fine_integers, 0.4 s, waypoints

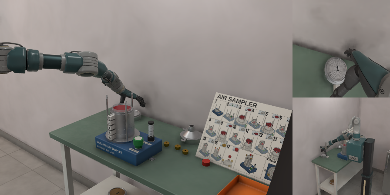R 712 -302 56, 1 0 -100, 88 -47 1, 96, tips 15 -31 112, 21 125 112, 4 125 114, -13 126 109, -29 121 89. Base. Camera -683 -1332 772, 78 51 -35, 55 -84 -1
71212,-30248,5631,26866,16105,147,9600,1483,-3124,11213,2120,12461,11156,354,12540,11352,-1259,12553,10917,-2931,12064,8870,0,0,0

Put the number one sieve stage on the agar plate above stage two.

71319,-30195,1713,26816,16162,297,9600,1483,-2824,11312,2120,12161,11356,354,12040,11552,-1259,12253,11117,-2831,11764,9170,2,11,3
